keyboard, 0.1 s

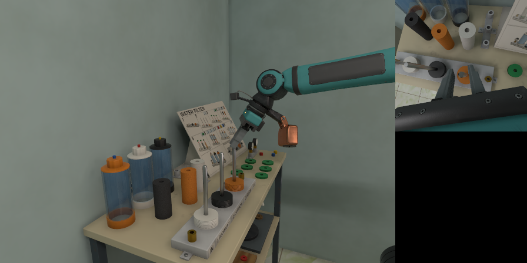R 114 234 814, -54 84 5, 9 1 100, 28. Camera 421, -1 23 97, 100 3 0

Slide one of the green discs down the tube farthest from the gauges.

> d4 r10 w4 q1
